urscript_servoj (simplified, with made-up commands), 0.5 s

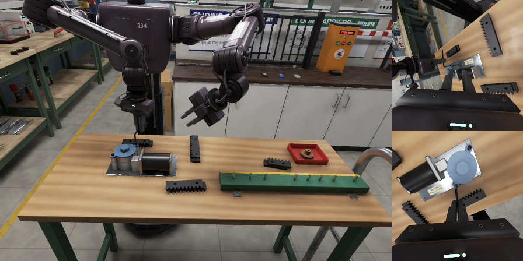R joints 108 2 -113 97 -66 16 26, 410 50 118, 0 -1 -100, -36 -93 1, 4. L joints 113 47 -126 79 -73 63 90, 480 229 202, -35 -61 -71, 35 61 -71, 22. Torso joints 779. Base. Camera 1147 228 587, -84 4 -54, 2 100 5
right: servoj([1.8905, 0.0319, -1.9647, 1.6939, -1.1564, 0.2714, 0.4542])
right: rq_move(246)
left: servoj([1.9682, 0.8164, -2.2032, 1.3786, -1.2822, 1.1054, 1.5764])
left: rq_move(205)
set_torso([0.779])
set_base([0.000, 0.000, 0.0000])

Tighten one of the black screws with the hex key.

right: servoj([1.8628, 0.0226, -1.9839, 1.6819, -1.1393, 0.2462, 0.4477])
right: rq_move(255)
